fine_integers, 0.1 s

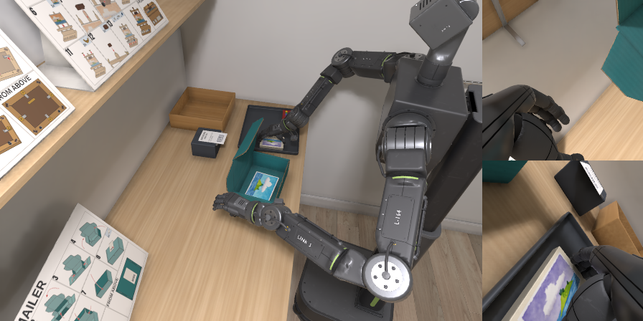R 525 -203 811, 8 -19 -98, 97 26 3, 81, tips 14 -21 98, 18 97 99, 3 96 102, -11 96 99, -24 89 85. L 492 352 981, 52 -9 -85, -84 14 -53, 36, tips 13 -15 104, 18 -64 106, 4 -63 105, -11 -64 102, -23 -66 92. Base. Camera 212 898 1763, 28 -67 -69, -92 -40 1
52484,-20316,81102,18042,23423,-1493,8060,1385,-2065,9815,1763,9715,9874,319,9601,10233,-1087,9586,9922,-2356,8876,8516,49158,35180,98120,-17563,20826,-5974,3638,1298,-1477,10436,1796,-6404,10568,369,-6347,10513,-1054,-6398,10214,-2348,-6631,9209,0,0,0

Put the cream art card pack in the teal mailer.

52567,-20267,82851,18046,23367,-1448,8060,984,-296,10354,1756,8194,10376,413,8002,10518,-996,8496,10217,-2362,8859,8527,49171,35183,98128,-17558,20826,-5966,3646,1310,-1414,10435,1788,-6387,10485,372,-6350,10510,-1052,-6414,10234,-2298,-6638,9180,0,18,1
